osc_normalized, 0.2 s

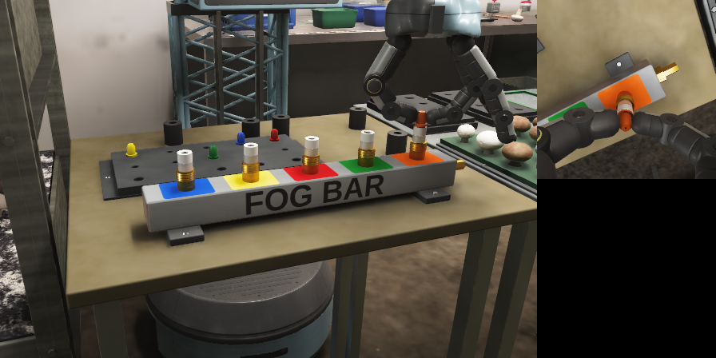R 810 78 101, 2 2 -100, 45 89 3, 9, tips 0 -18 158, 30 108 170, 0 14 161, -30 101 173. Camera 1384 -299 293, -89 25 -39, 27 96 0

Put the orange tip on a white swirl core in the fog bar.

[0.000, 0.005, -0.009, 0.000, 0.000, 0.000, 0.86, 0.000, -0.016, 0.006, 0.000, -0.009, 0.008, 0.000, 0.028, 0.010, 0.000, 0.000, 0.000]
